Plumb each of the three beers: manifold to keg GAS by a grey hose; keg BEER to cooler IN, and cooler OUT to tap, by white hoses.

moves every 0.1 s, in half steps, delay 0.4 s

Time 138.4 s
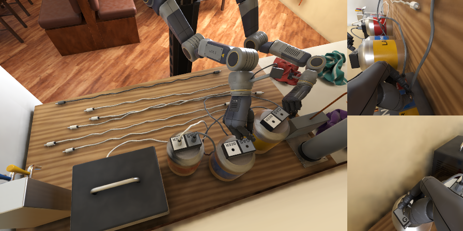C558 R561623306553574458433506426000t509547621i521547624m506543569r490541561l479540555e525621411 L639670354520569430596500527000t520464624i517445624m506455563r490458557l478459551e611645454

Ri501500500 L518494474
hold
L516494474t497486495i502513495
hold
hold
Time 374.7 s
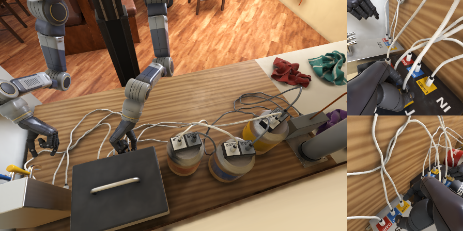C558 R383652304491559420585547525021t515522624i515572625m507543574r490541566l479539559e363653395 L462652302533565432594479526000t520463624i517444626m507455563r490457556l478458551e489645407

L495500521r500500502l500500503
L498500516i501503500m500499504r500500502l500500502
L499498509t500499500i500502500r500500502
Lr500500502
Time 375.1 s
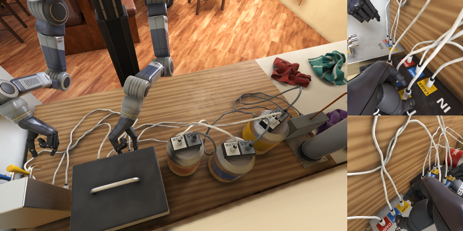C558 R383652304491559420585547525021t515522624i515572625m507543574r490541566l479539559e363653395 L461651304533565432594479526016t515475625i514430625m507457569r490460562l478460556e489645407

Lr500500502
Lr500500502
hold
hold
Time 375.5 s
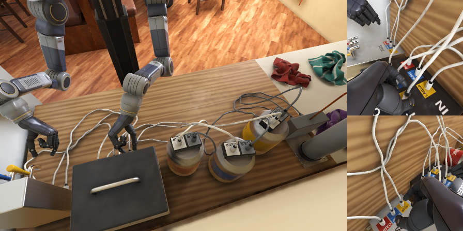C558 R383652304491559420585547525021t515522624i515572625m507543574r490541566l479539559e363653395 L460651307533566432594479526013t515473624i515433626m507457574r490460564l478461559e489647409

L503496503t500497499i501504499
Lt500492498i501509498m500500499r500500498l501500499
Lt499496500i500505500m500500501r499500500l501500500
Lt500498501r500500501
L501498502t500499501i500502501r500500501
Lt500497500i500504500
Lt500495500i501505500
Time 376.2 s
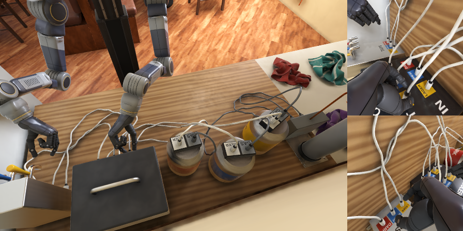C558 R383652304491559420585547525021t515522624i515572625m507543574r490541566l479539559e363653395 L461651307533566432594479526008t515470624i516437625m507456573r490460566l479461559e489647409

Li501505500
Lt500498500
Lt501494498i501507497m500500499r500500499
Lt501486495i502514494m500500497r500500497l500500498
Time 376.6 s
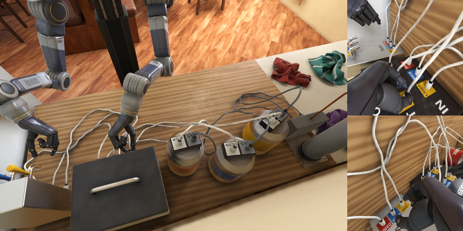C558 R383652304491559420585547525021t515522624i515572625m507543574r490541566l479539559e363653395 L461651307533566432594479526003t515467624i516441626m507457575r490460566l479461559e489647409

Lt502478492i504521491
L500496500t502479492m500500497r500500497l500500497
Lm500500497r500500497
L501494497m500500497r500500497l501499498
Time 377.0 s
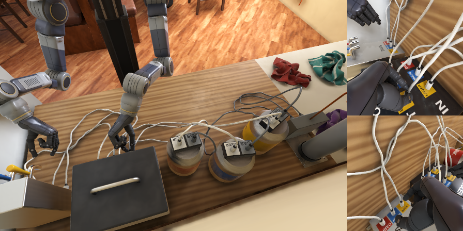C558 R383652304491559420585547525021t515522624i515572625m507543574r490541566l479539559e363653395 L461651307533566432594479526000t515464624i516444625m507456574r490460566l479461559e489647409

L503494492m500500497r500500497l501499498
L506496487m500500497r500500497l500499498
L509496484
L512496480m500500497r500499497l500500498
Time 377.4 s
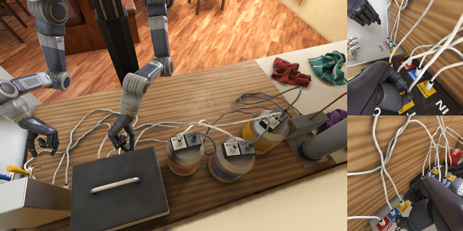C558 R383652304491559420585547525021t515522624i515572625m507543574r490541566l479539559e363653395 L460651307533566432594479525000t515463624i516445625m507456570r490460562l479460556e489646409

L513496480
Lm500500497l500499498
L514498482
Lm500499498r499499499
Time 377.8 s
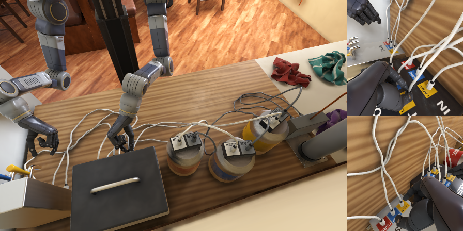C558 R383652304491559420585547525021t515522624i515572625m507543574r490541566l479539559e363653395 L460650306532566432595479525000t517463624i516445625m507456567r490460559l479459553e489645408

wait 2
L517496483r500498499
L521496481
L522496479
L523494476
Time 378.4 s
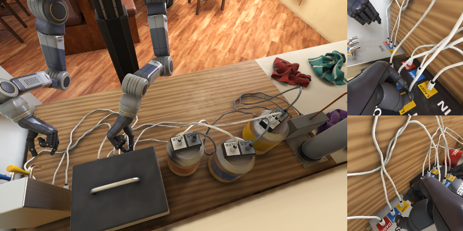C558 R383652304491559420585547525021t515522624i515572625m507543574r490541566l479539559e363653394 L460650306532567433595479524000t519463624i516445625m507455563r490458556l478458551e489645407

L526494473
L528494472
L527494470
L525498471
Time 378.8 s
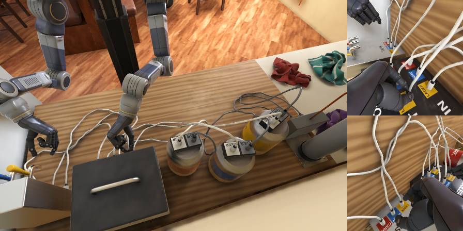C558 R383652304491559420585546525021t515522624i515572625m507543574r490541566l479539559e363653394 L460650305532567433595479524000t519463624i516445625m507455563r490457555l478458551e489645407

L523500476
hold
hold
L519500482t498483494i503516493m500500501r500500501
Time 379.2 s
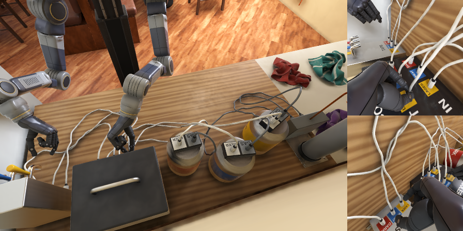C558 R383652304491559420585546525021t515522624i515572625m507543574r490541566l479539559e363653394 L461649304531567433595479524000t519463624i516445625m507455563r490457555l478458551e489644406

L513500489497498499500t497495498i501503498m500500502r500502504l501501503
L510500494t496510500i499489500m500501506r500502507l501502507
L506498498500498500500t496515500i498484500m499501510r500502508l500502505
L501498504t496516500i498482500
L494496511500500500500t499509500i499488500r500501503l500500502
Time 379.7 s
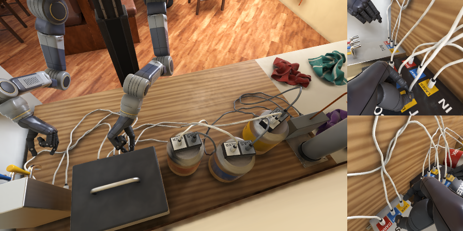C558 R383652304491559420585546525021t515522624i515572625m507543574r490541566l479539559e363653394 L461649305531567432595479524000t519463624i516445625m507455563r490457556l478458551e489644406

L488484520t500502500i500497500m500500502r500500502
L488468524i500502500
L486452531l501500501
L489442543497500499500
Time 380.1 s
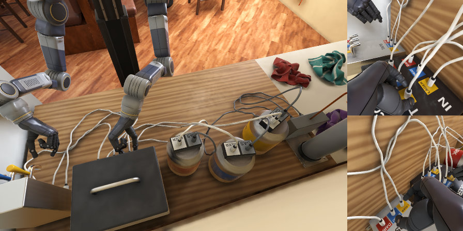C558 R384652303491559420585547525021t515522624i515572625m507543574r490541566l479539559e363653394 L462650304532567433595479524018t515476624i515430625m506456572r490459564l478461557e489644406

L503448561497498497500
L518462579
L527472580
L530480570
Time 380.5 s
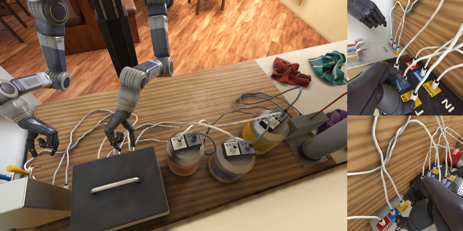C558 R383652304491559420585546525021t515522624i515572625m507543574r490541566l479539559e363653395 L458641310532566432595479524021t515478624i515428625m506456574r490459566l479461559e489644406

L525488557501500502500
L516492545
L508494531
L502496521
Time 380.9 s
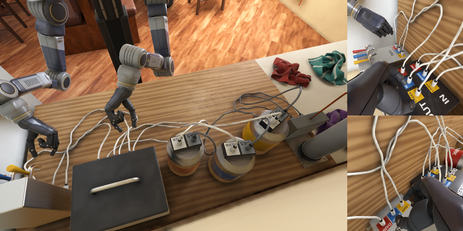C558 R383652304491559420585546525021t515522624i515572625m507543574r490541566l479539559e363653395 L461634324533565431594479525021t515478624i515428625m506456574r490459566l479461559e490648411

L499498513
L500500506
hold
hold
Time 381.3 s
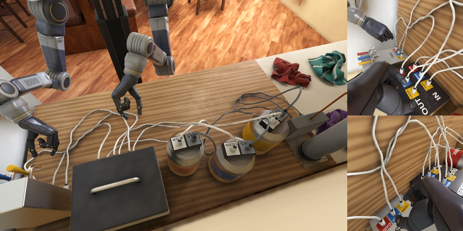C558 R383652304491559420585547525021t515522624i515572625m507543574r490541566l479539559e363653395 L464632334532565431595479525021t515478624i515428625m506456574r490459566l479461559e491650415

hold
hold
hold
hold
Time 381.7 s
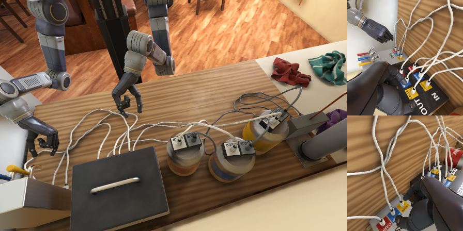C558 R383652304491559420585547525021t515522624i515572625m507543574r490541566l479539559e363653395 L464632335533565432595479525021t515478624i515428625m506456574r490459566l479461559e491651415

hold
hold
hold
hold
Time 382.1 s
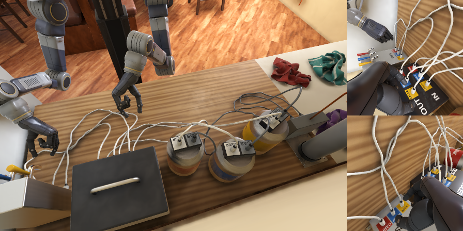C558 R383652304491559420585547525021t515522624i515572625m507543574r490541566l479539559e363653395 L464632335533565432595479525021t515478624i515428625m506456574r490459566l479461559e491651415

hold
hold
hold
hold
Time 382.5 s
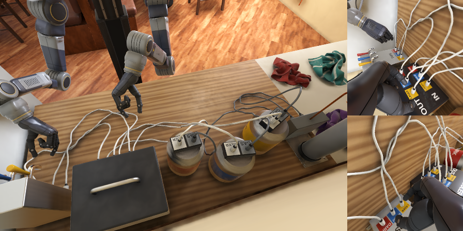C558 R383652304491559420585547525021t515522624i515572625m507543574r490541566l479539559e363653395 L464632335533565432595479525021t515478624i515428625m506456574r490459566l479461559e491651415

done
